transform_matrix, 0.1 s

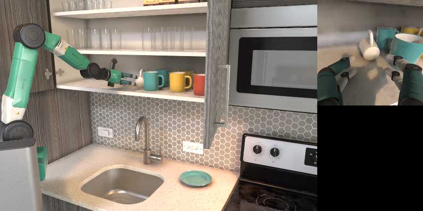R 324 -533 518, 46 -84 -29, -87 -49 5, 69, tips 18 -42 147, 18 42 146, -18 42 146, -18 -42 146. Camera -1166 -230 733, 93 -29 -23, -30 -95 -1
matrix: 0.184 -0.869 0.458 0.324 -0.231 -0.492 -0.840 -0.533 0.955 0.049 -0.292 0.518; gripper: 0.069; thumb: 0.018 -0.042 0.147; index: 0.018 0.042 0.146; middle: -0.018 0.042 0.146; ring: -0.018 -0.042 0.146

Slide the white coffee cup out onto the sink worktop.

matrix: 0.176 -0.886 0.429 0.338 -0.238 -0.461 -0.855 -0.559 0.955 0.049 -0.292 0.510; thumb: 0.018 -0.043 0.147; index: 0.018 0.043 0.146; middle: -0.018 0.043 0.146; ring: -0.018 -0.043 0.146
